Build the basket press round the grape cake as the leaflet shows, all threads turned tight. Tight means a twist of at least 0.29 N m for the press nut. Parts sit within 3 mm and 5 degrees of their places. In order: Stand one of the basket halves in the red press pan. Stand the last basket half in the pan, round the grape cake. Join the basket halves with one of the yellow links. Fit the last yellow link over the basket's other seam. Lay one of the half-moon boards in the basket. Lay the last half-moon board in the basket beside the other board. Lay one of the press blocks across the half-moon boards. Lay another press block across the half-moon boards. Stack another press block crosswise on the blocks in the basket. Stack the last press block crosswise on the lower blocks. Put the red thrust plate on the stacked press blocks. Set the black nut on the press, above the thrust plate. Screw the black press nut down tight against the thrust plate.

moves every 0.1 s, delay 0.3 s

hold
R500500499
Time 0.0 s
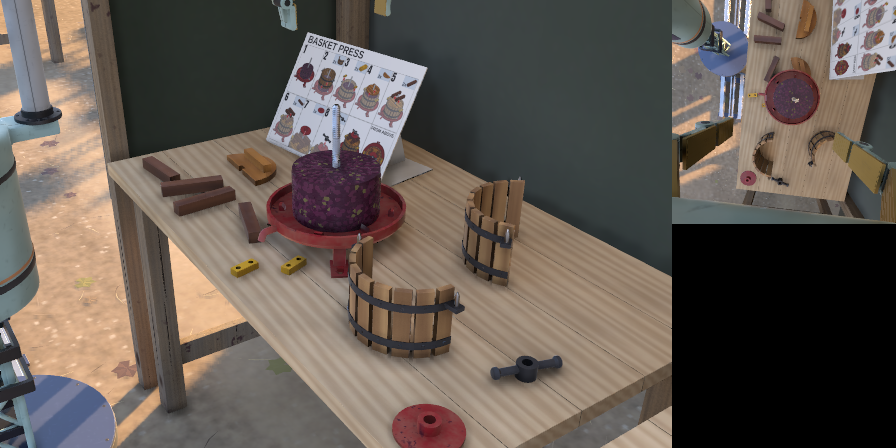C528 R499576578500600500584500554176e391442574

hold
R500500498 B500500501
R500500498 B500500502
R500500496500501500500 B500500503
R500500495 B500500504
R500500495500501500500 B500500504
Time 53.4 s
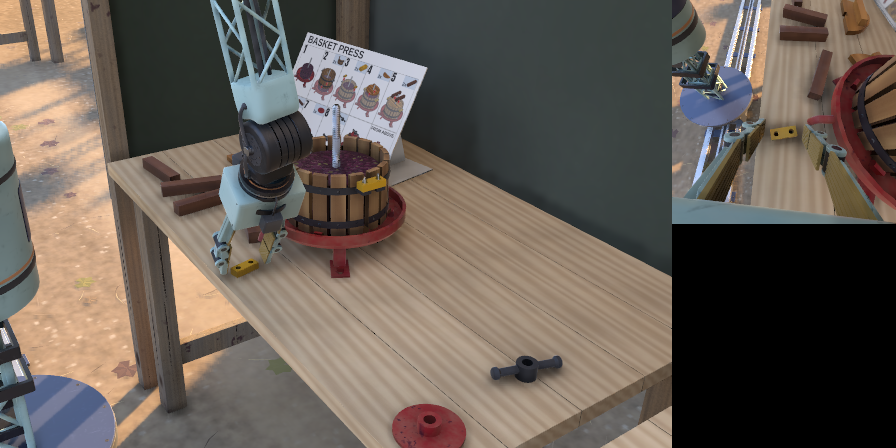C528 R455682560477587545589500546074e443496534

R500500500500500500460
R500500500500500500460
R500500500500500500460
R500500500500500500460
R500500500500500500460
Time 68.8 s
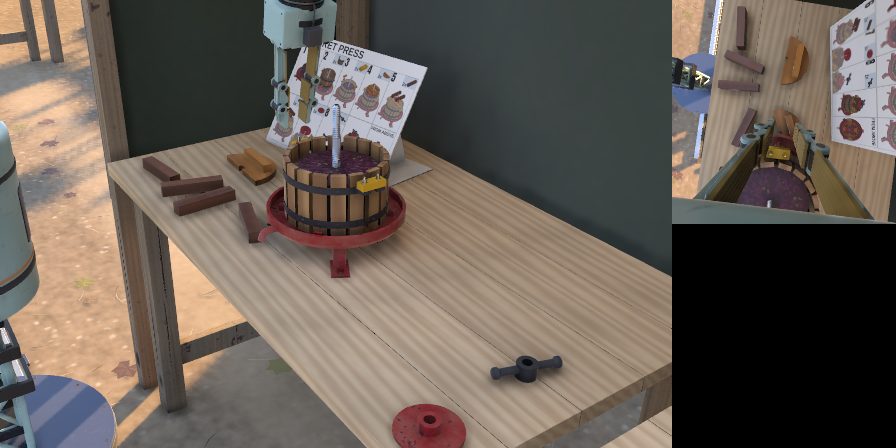C528 R474638635491599513585500553039e415459608

R478526542
R479528541502502500500
R480531540
R482531535502502501500
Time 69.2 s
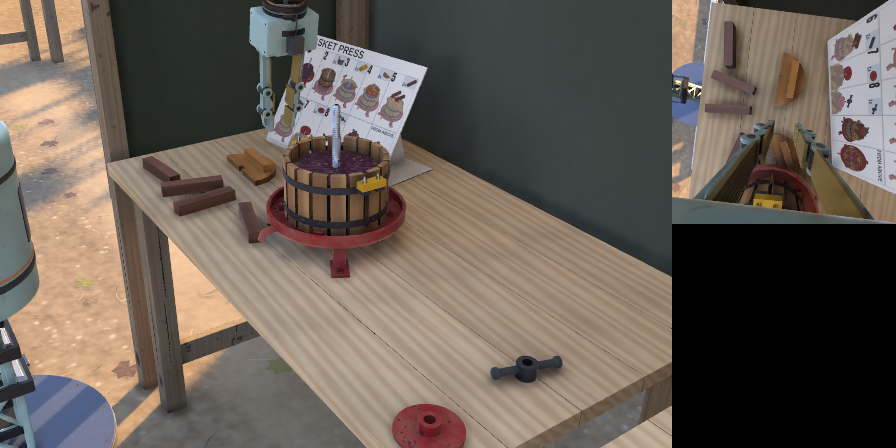C528 R465648653492599513586500552039e416464622

R485531530
R490527520502501500500
R494522512
R497515505
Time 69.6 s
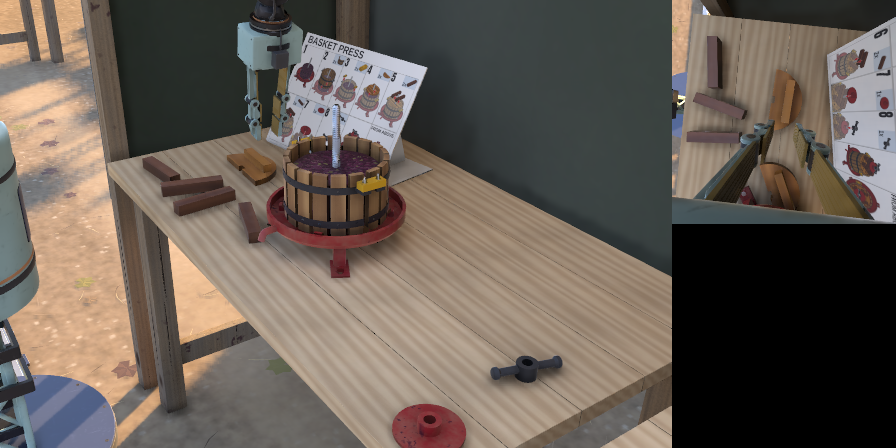C528 R457660669491599514587501550039e419472635

R499510503
hold
hold
hold
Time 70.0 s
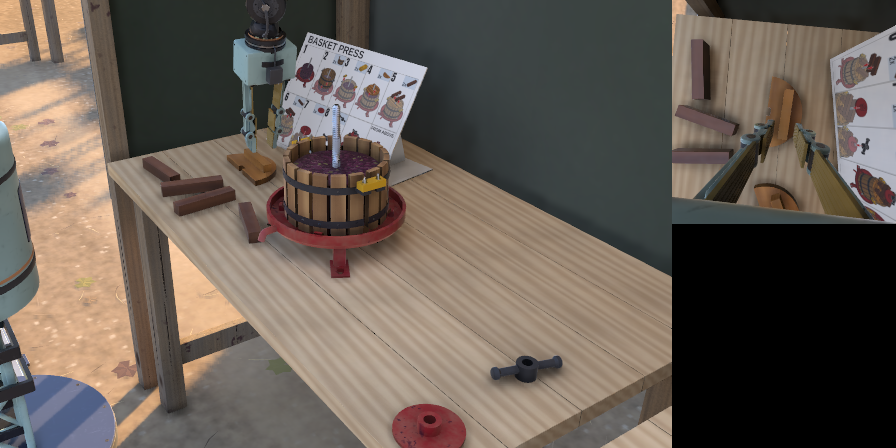C528 R455669673492599515587500549039e422477639

R500506500
R500513500
R500520501
R500521501500501500500
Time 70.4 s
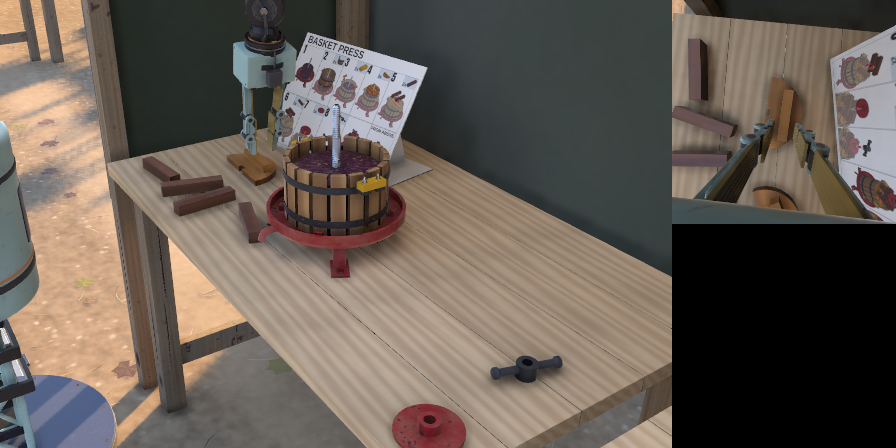C528 R455669673492598515587500549039e423477639

R500518500
R500513500
R500506500
hold
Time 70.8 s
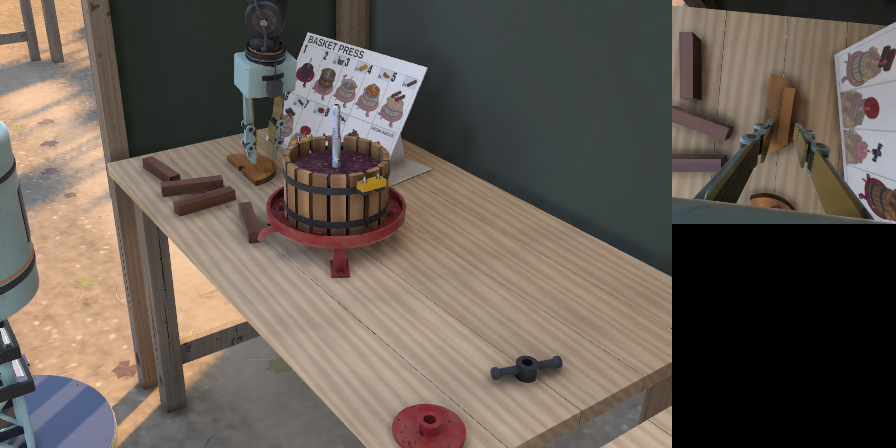C528 R455677674491598515587500549039e427484642

hold
R500499500500500500461
hold
hold
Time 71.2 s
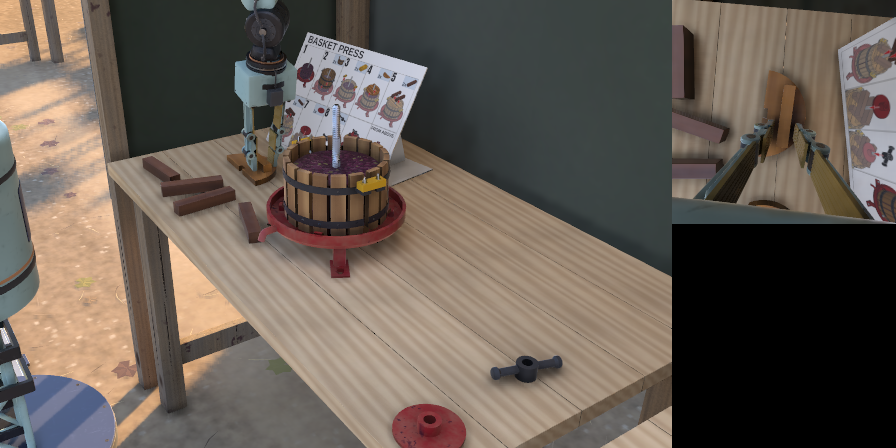C528 R455680674491598515587500549039e428485642

hold
hold
hold
R500499500
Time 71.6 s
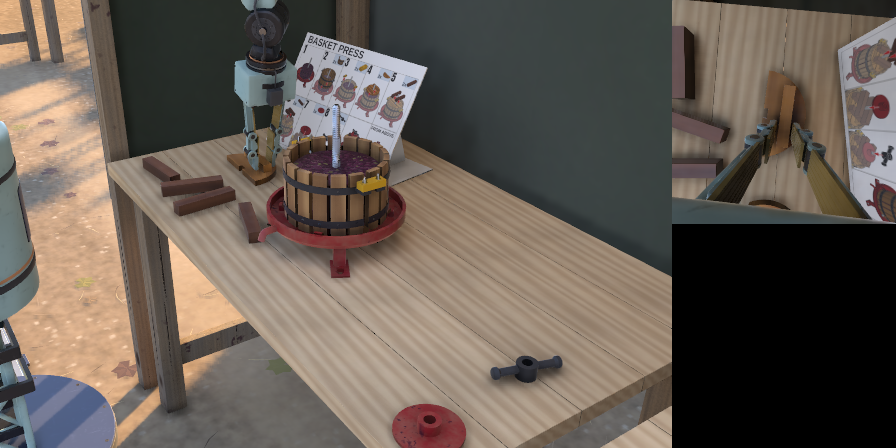C528 R455680674491598515587500549022e428485642

R500491499
R501481498500498499500
R501473495500494499500
R502470493500490498500
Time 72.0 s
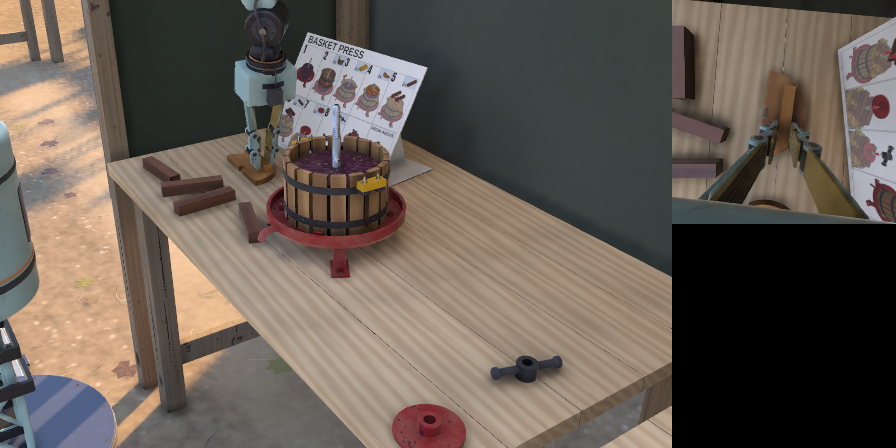C528 R455680674491598515587500549021e428484642

R503472490499486498500
R504475489499482497500
R505479487499481497500
R504480486499480497500
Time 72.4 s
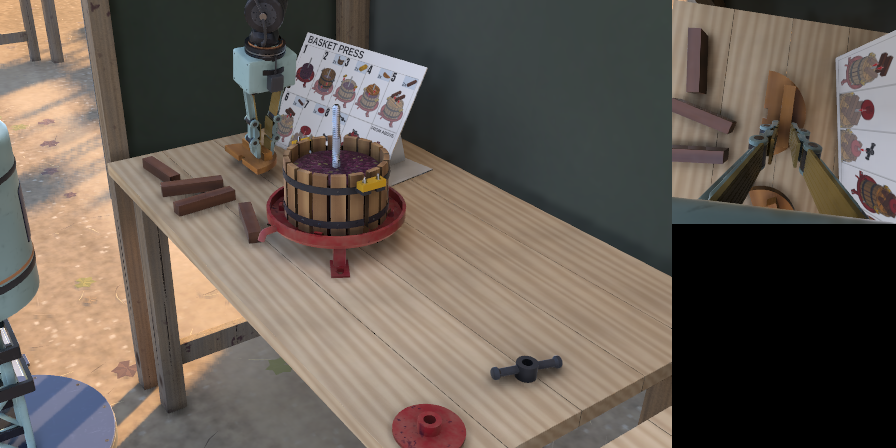C528 R455669671493599515582497557021e421475637

R505481486499480497500
R505483486499480497500
R505483485499481497500
R505483484499481497500
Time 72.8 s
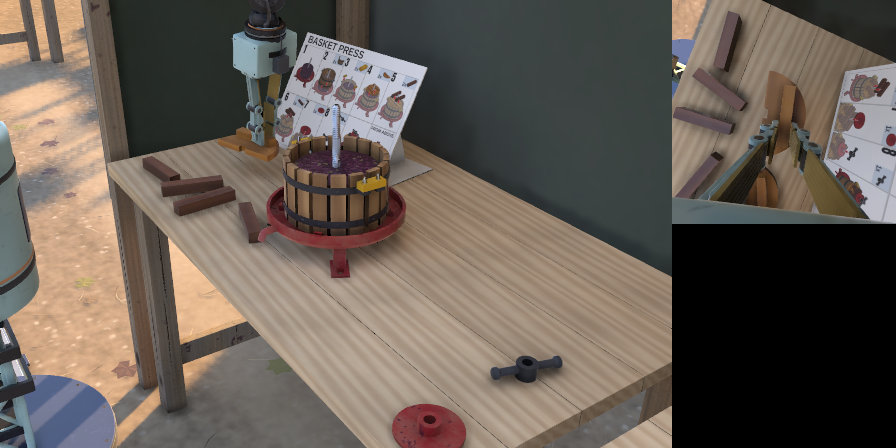C528 R457660666494599512562494578021e417468632

R505483484498480497500
R506484484498480497500
R506484483498480497500
R506484483498480497500
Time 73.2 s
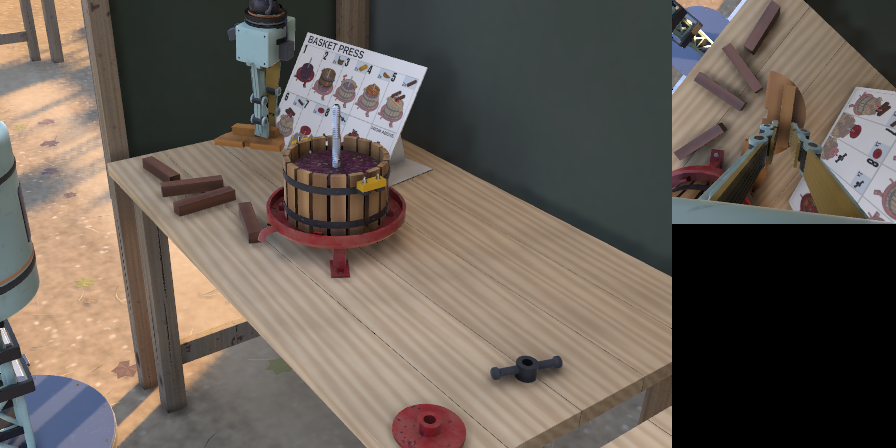C528 R459652660495599510538493592021e413463627

R506485483498480498500
R505484483498481498500
R506485482498481498500
R506485482498480498500
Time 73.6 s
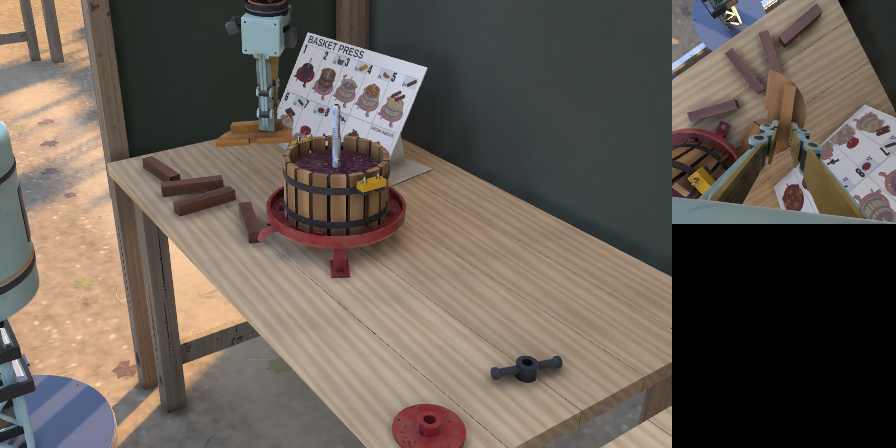C528 R461646653497600507509494599021e409459622

R506485483498480498500
R506486482497480499500
R505486482497481499500
R506486482498480498500
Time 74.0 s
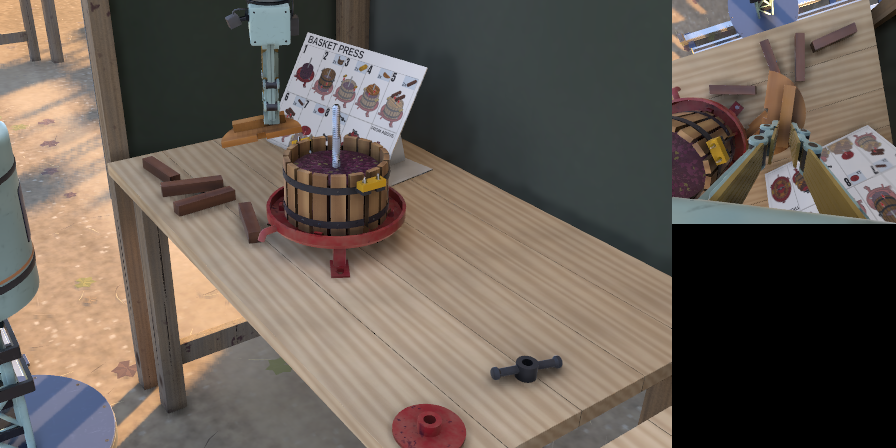C528 R464640645499600504479496598021e406455617

R506486482498480498500
R506486481497480499500
R506487481497481499500
R506487481497481499500
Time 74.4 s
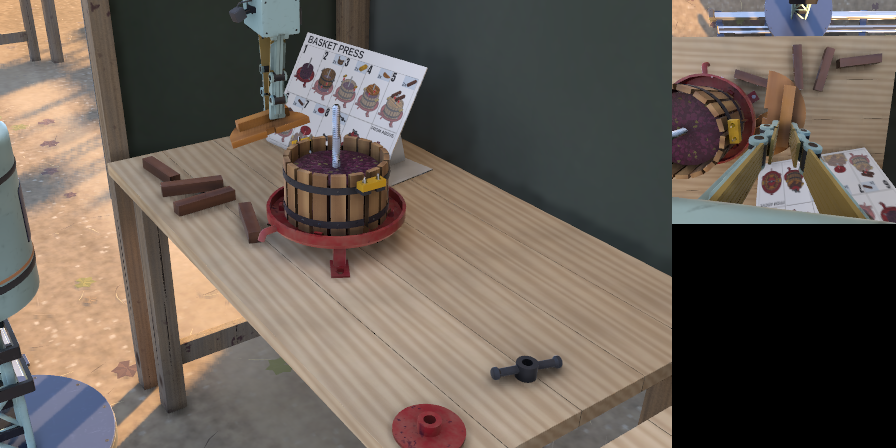C528 R466634638501600502452499588021e403451613

R507487481497480499500
R507487481496480499500
R506487481496480500500
R506487481497480499500
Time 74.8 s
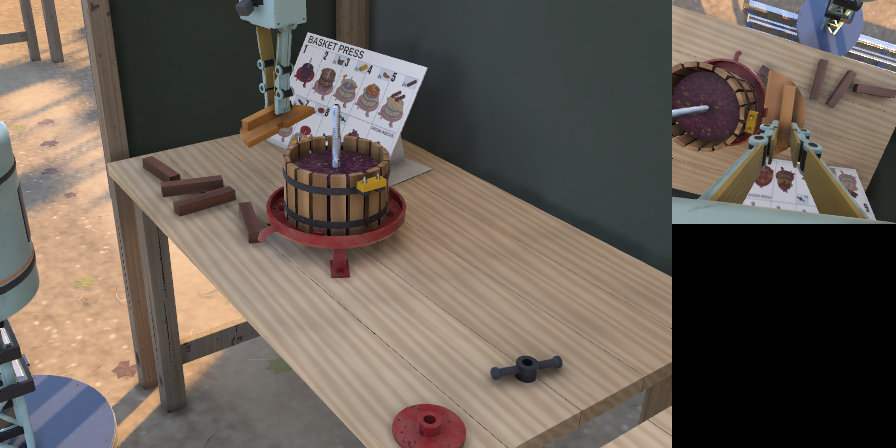C528 R468628630502600499429502571021e400449608

R507488481497481500500
R506489480496481500500
R507489480496480500500
R506489480496480500500
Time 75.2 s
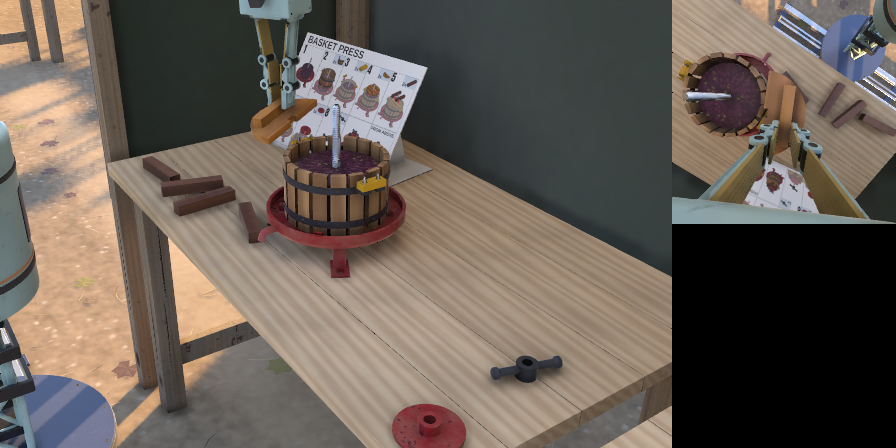C528 R471623622504600496412505547021e397446604

R507490479496481500500
R507492480496481500500
R507492479496480500500
R507493478496480500500
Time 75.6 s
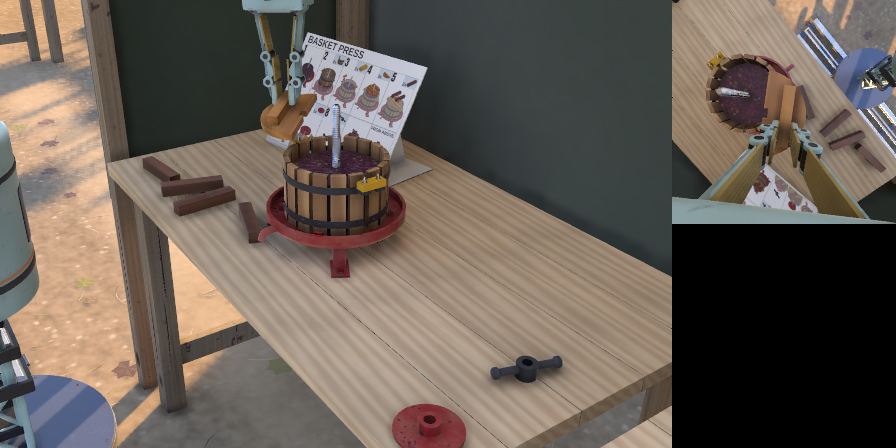C528 R474619613505600493402506519021e395444600

R507495478496480501500
R507498478496481501500
R507502478496481501500
R507507479496481500500
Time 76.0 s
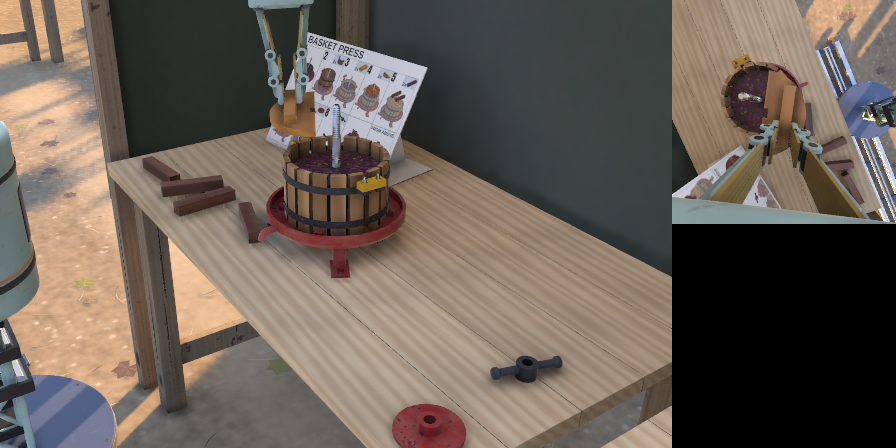C528 R477616604507599491401506490021e394443596

R506514482495481500500
R505518486495482501500
R503522491496486501500
R502523494497491500500
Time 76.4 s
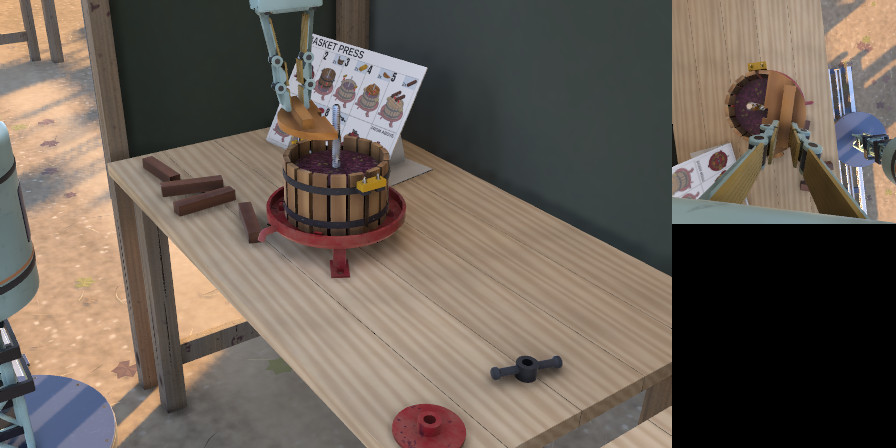C528 R480618595508599489407503462021e397445593

R500518497499495500500
R500511499
R500504500
hold
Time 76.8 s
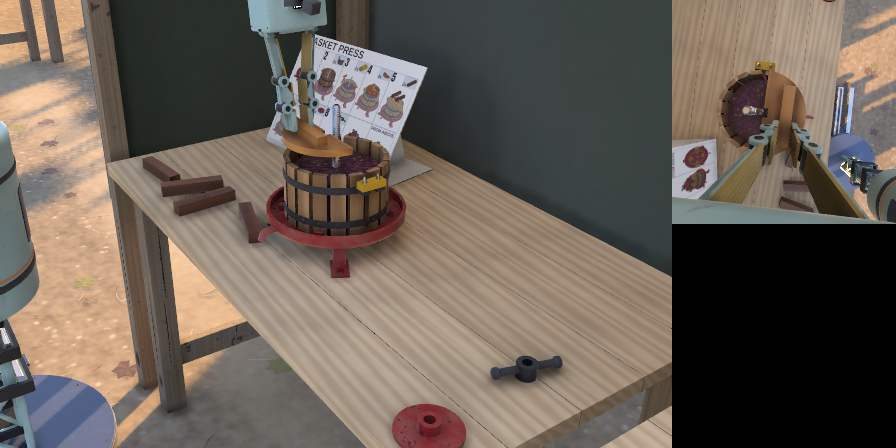C528 R481627592509599486416500446021e404449594

hold
hold
R507504503
R512508507
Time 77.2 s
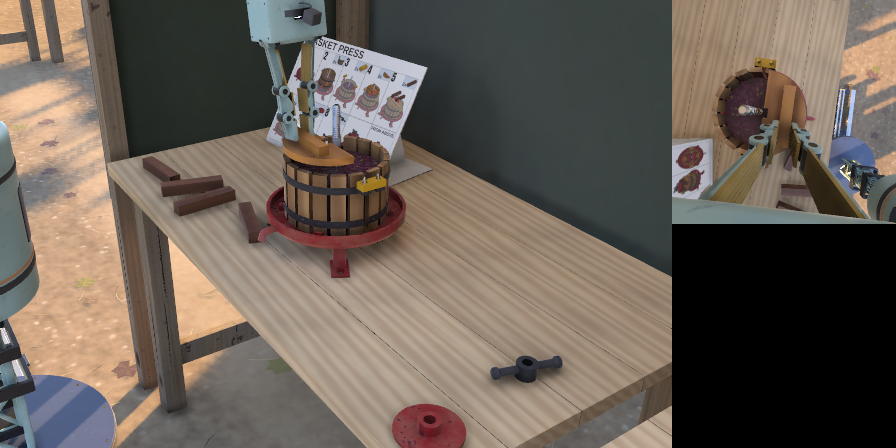C528 R481629592509599486416500445021e405450594

R511512507499500500500
R505513503
R501515501
R500517500
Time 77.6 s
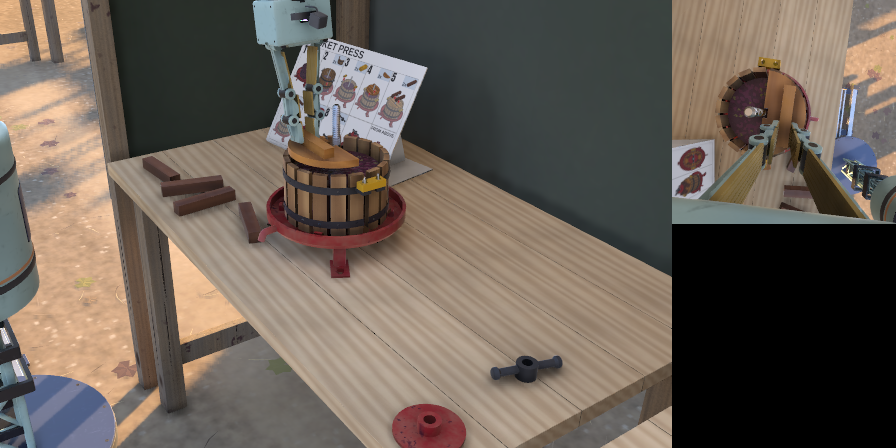C528 R484632593508599485416499446021e409453595

R499515500
R500511500
R500506500
R500502500
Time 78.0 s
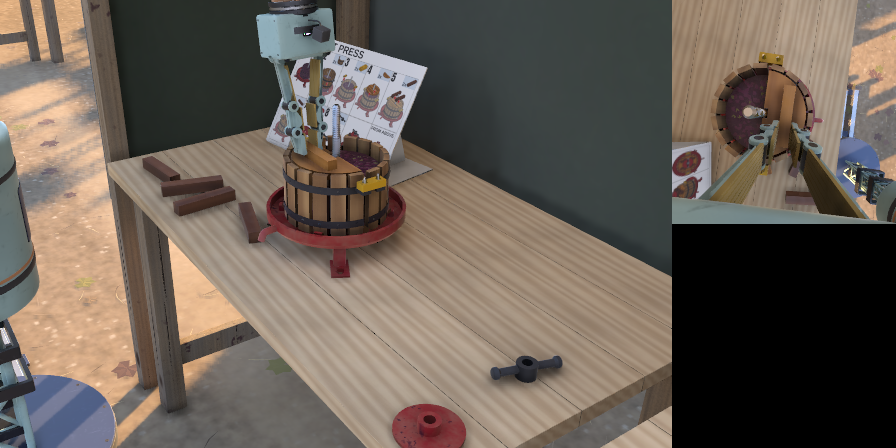C528 R485638594509598485416500445021e413456596

hold
hold
R500501500500500500512
hold
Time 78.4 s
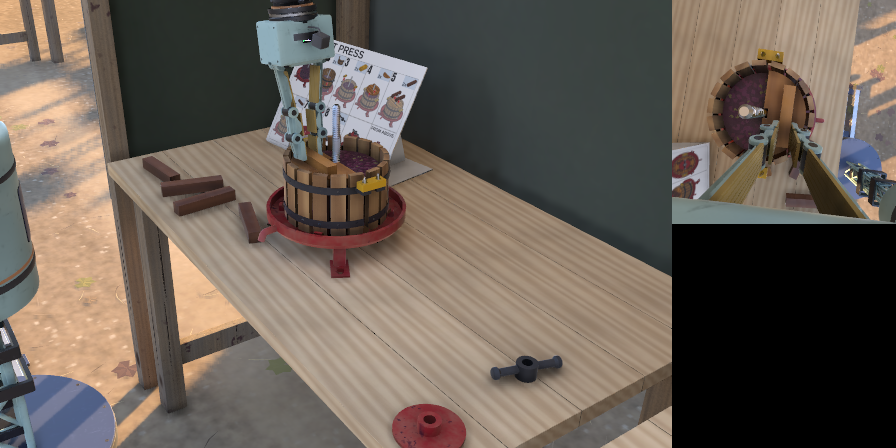C528 R485640594509598485416500445021e414457596

hold
hold
R500495500
R500486500
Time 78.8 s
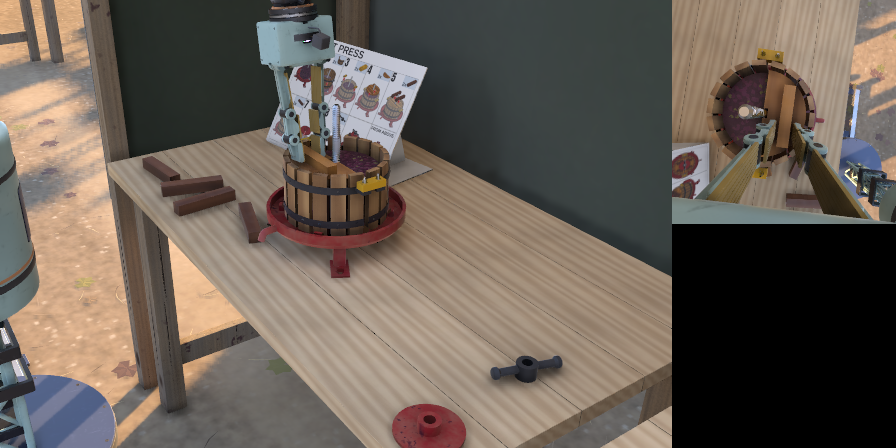C528 R485640594509598485416500446033e415457596

R499478502500500500506
R498474506500499500500
R495478517500497499500
R491487531499495499500
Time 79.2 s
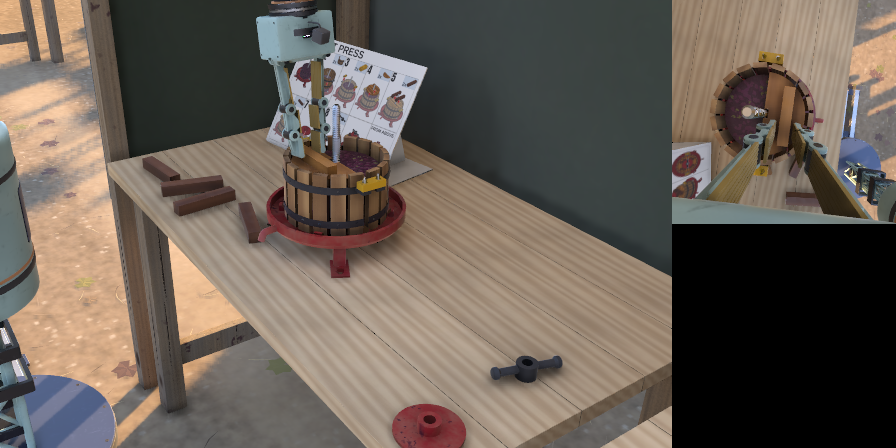C528 R484635594510598485416500445033e411454596

R488499543498493498500
R486508551497491497500
R485514553497490497500
R485519553498489497500
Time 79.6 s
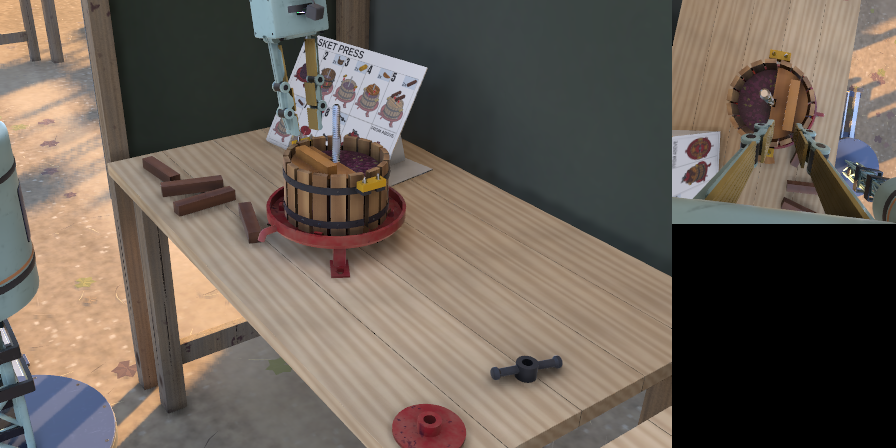C528 R481629605513598485420501440039e404450602

R487526550499490498500
R488531545499490497500
R493539537498490497500
R497544527498491498500
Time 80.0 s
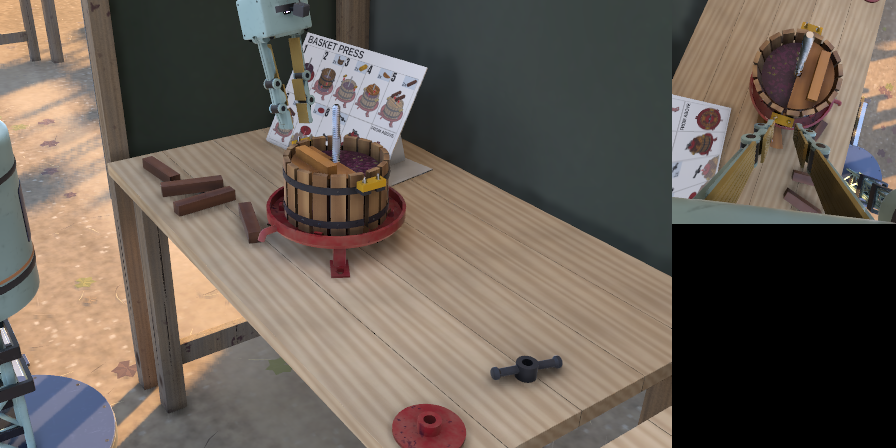C528 R476637627520596482430501429039e404454618

R502546515499492498500
R506544505499492498500
R506537498500493498500
R506530495500495498500
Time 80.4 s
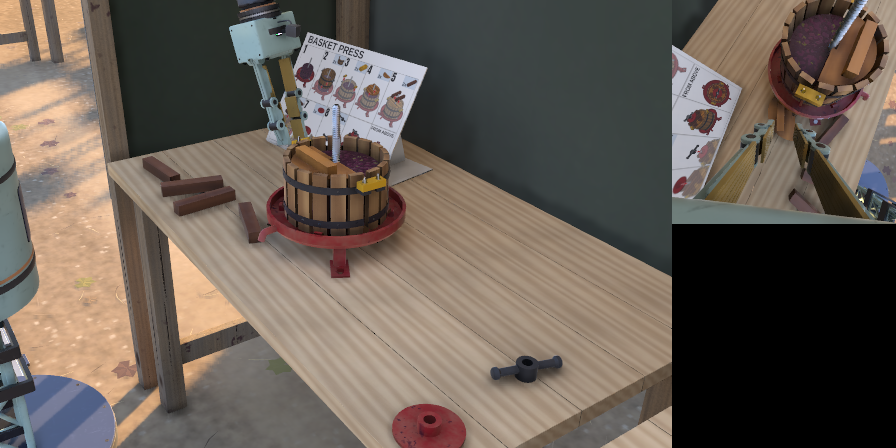C528 R474654639525595480439500421039e412465633

R505522494
R504513496
R503506497
hold
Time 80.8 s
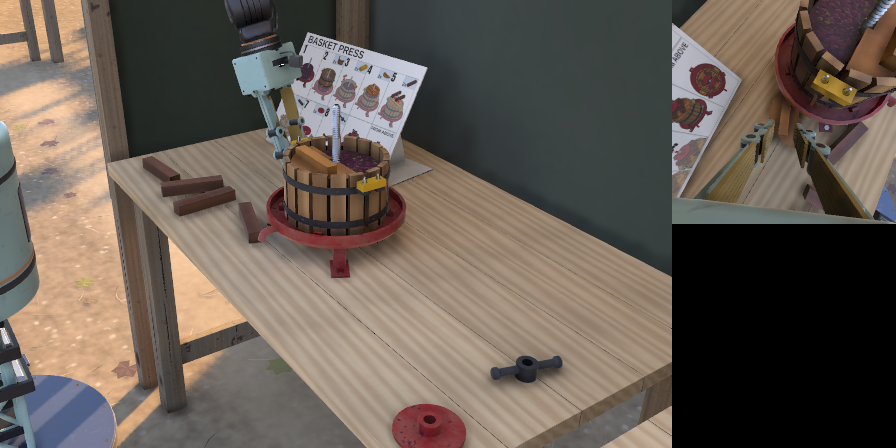C528 R476667638528594481445500416039e422475637

hold
R500500500
hold
R501504499
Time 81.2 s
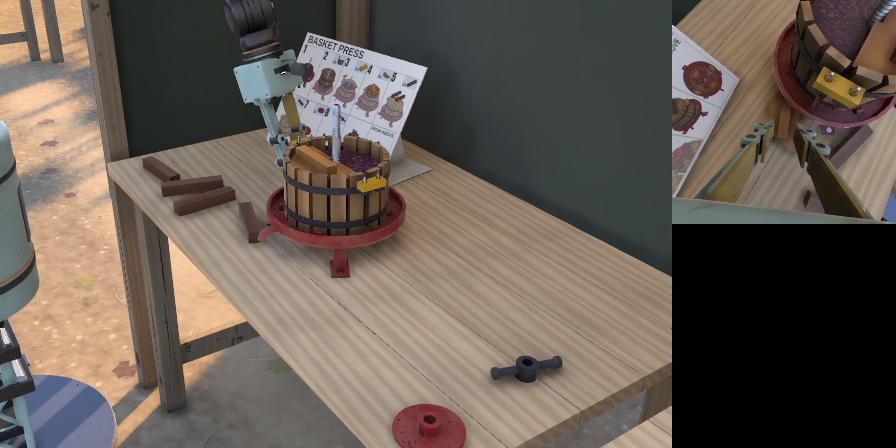C528 R477669637529594481445500416039e423476637

R503509498
R505516497500499500500
R507521497
R507520497
R505516497
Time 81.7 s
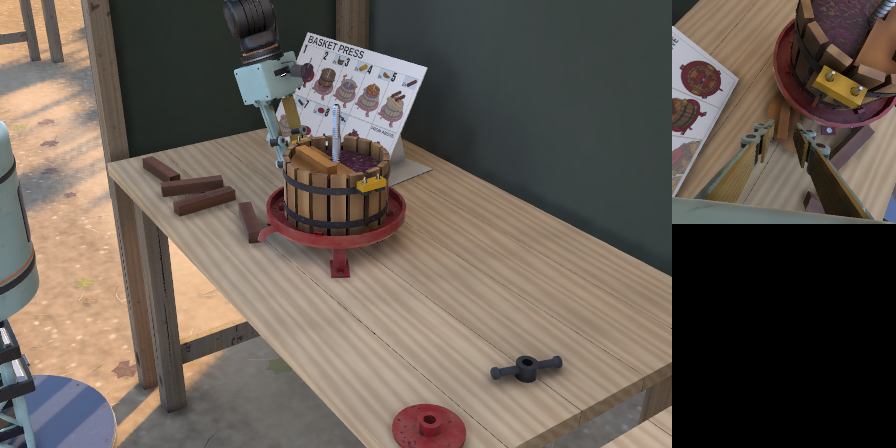C528 R478671636529594481445500416039e426479637

R503509498
hold
hold
hold
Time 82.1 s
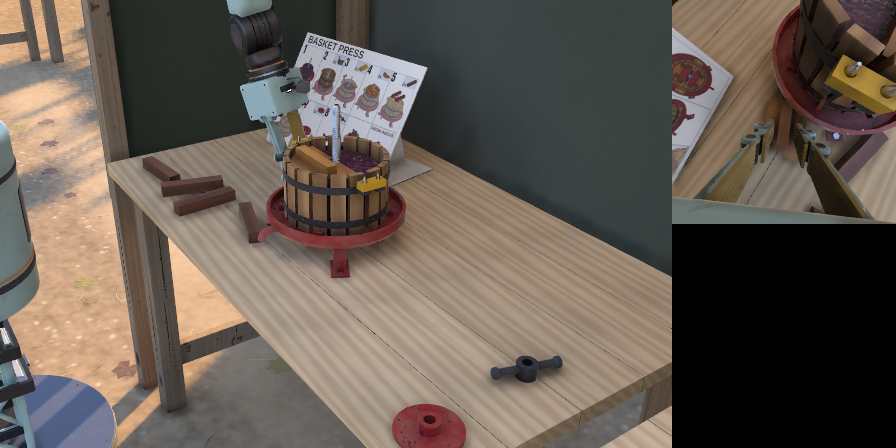C528 R480679635529594481446500416039e431485638

R500499500500500500461
R500500500
hold
hold
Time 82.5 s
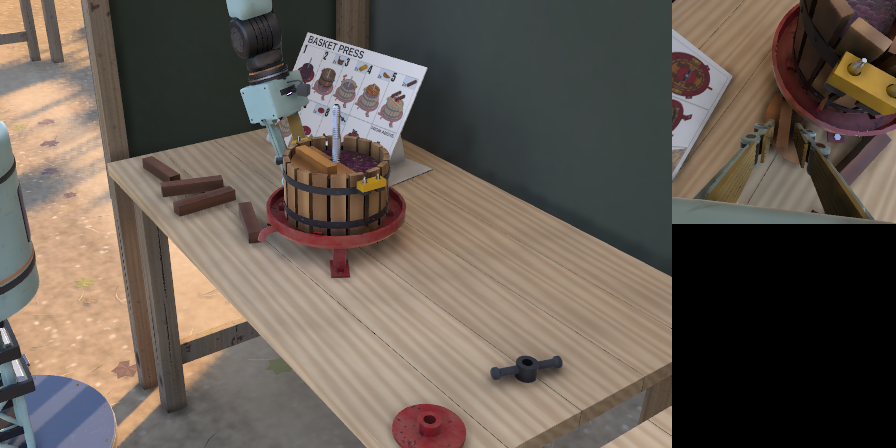C528 R480680635529594482446500416039e431485638

hold
hold
R499500505
R496500512
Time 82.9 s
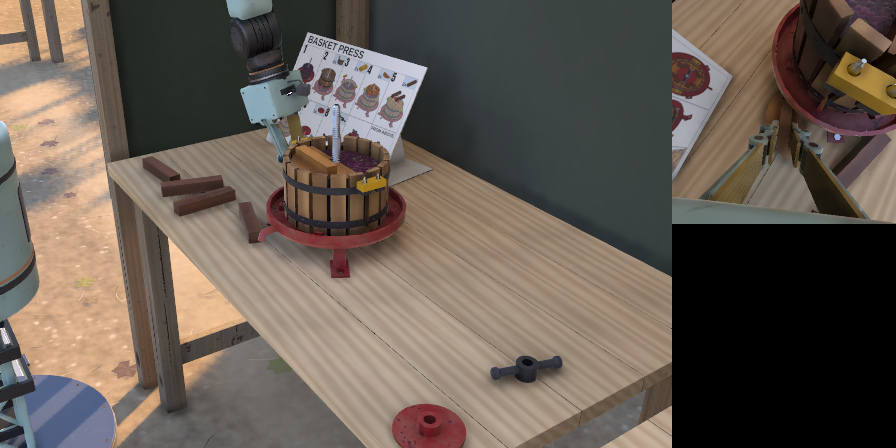C528 R480679635529594482446500416021e431485638

R493499521
R491499528
R490498531
R489498532
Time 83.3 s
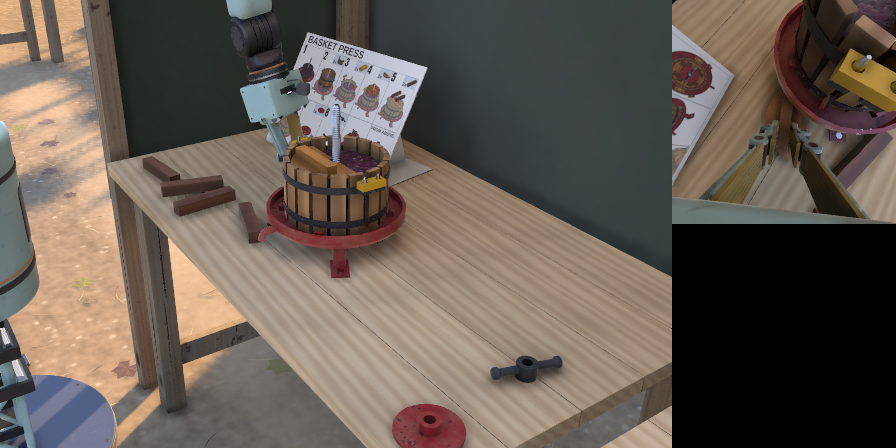C528 R479679638529594482446500416021e429485642

R490498531
R491498531
R492492524
R495481514
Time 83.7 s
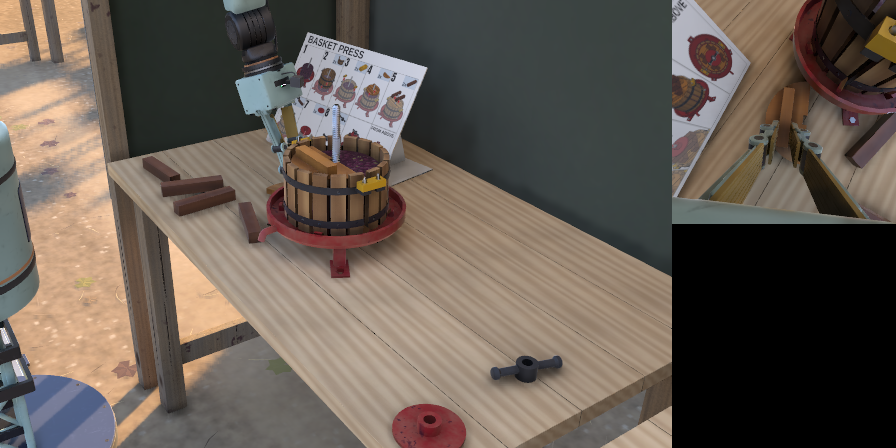C528 R475679651529594481445500416021e424486651

R499467504501501500500
R501456499501503501500
R502448497500505501500
R503445495500507501500
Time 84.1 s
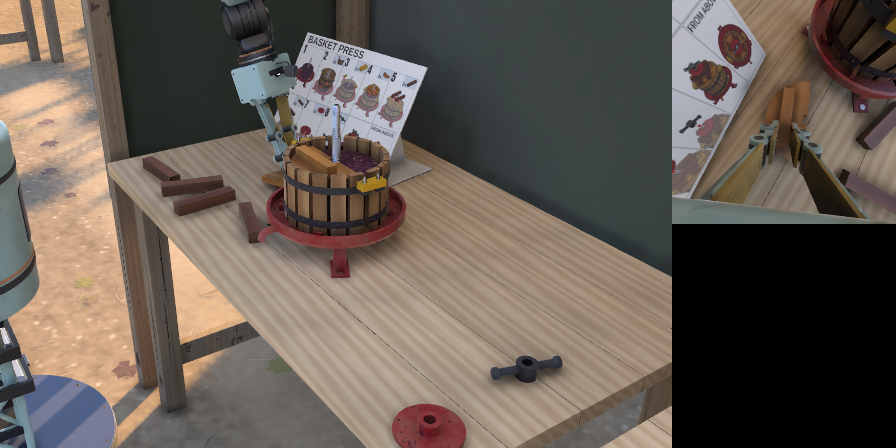C528 R473674659529594481446500416021e417481653

R506445492499507500500
R508445489499507500500
R511447486499507500500
R513449482500507500500
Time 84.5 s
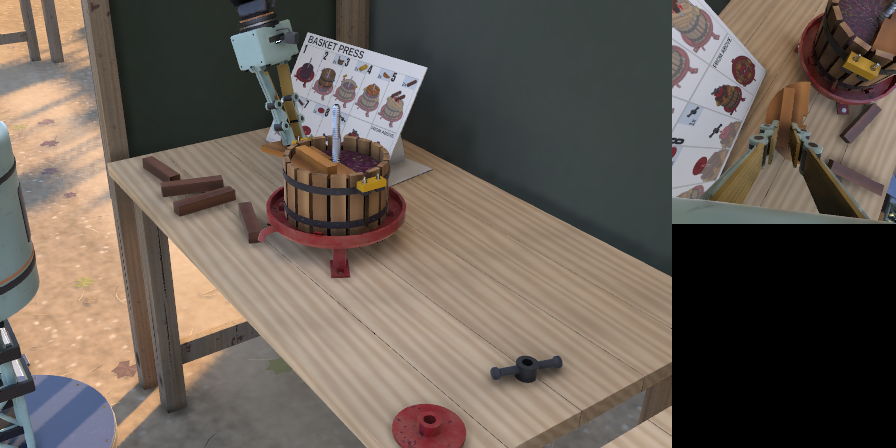C528 R474653658527594480439501421021e406465644

R517453477500507500500
R520458472499507500500
R524466468499506500500
R527473463498506499500
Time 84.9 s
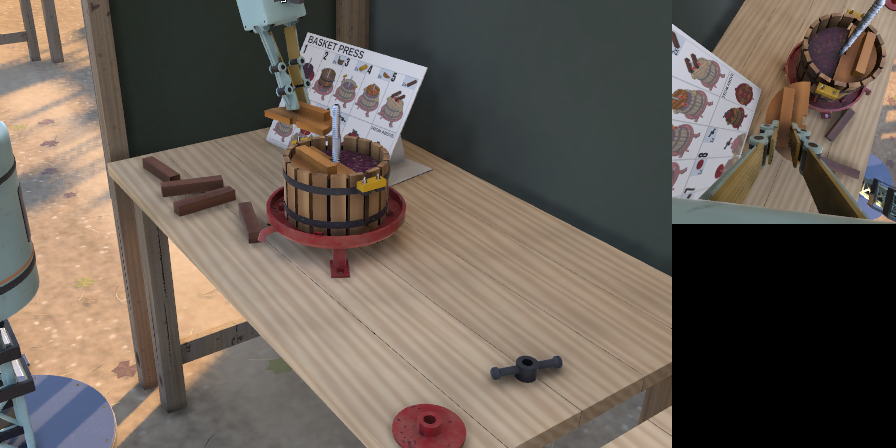C528 R478631652525594478432501427021e398454632

R531481458498507499500
R532488456498507499500
R533495455498507499500
R533500455499507498500
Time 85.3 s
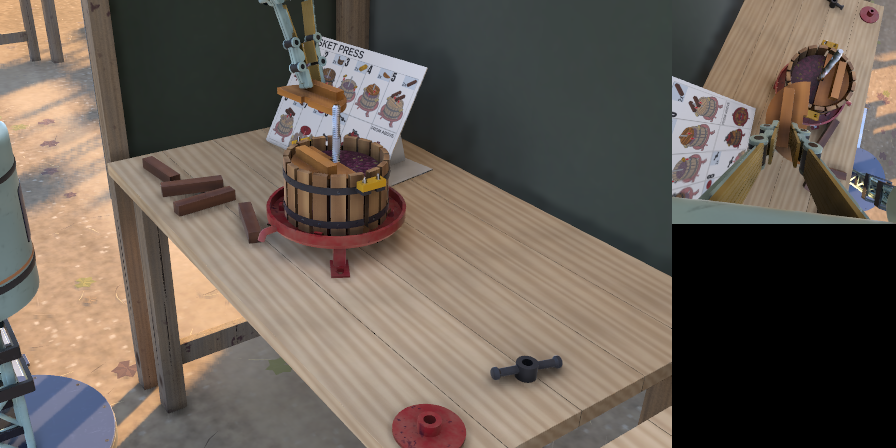C528 R488617638522595476426500433021e398451621

R530509459499506498500
R525519465498505498500
R518525476498504498500
R511525486
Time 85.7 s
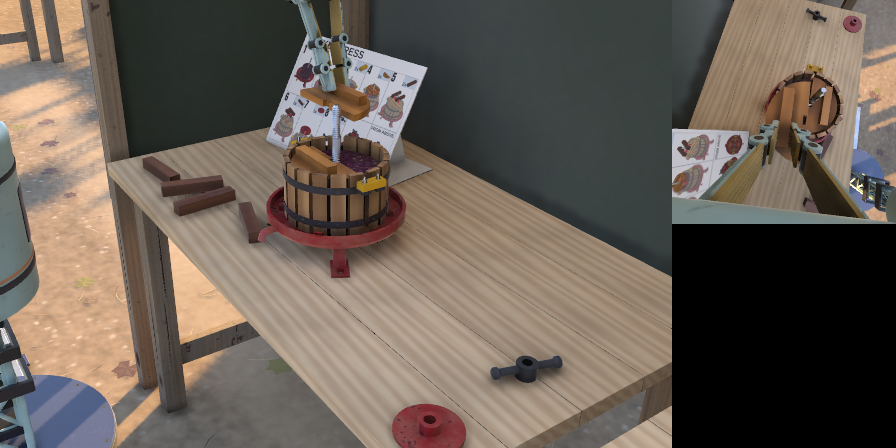C528 R501616619519595474419500441021e407454612

R505521494498501498500
R501515498
R499508501
hold
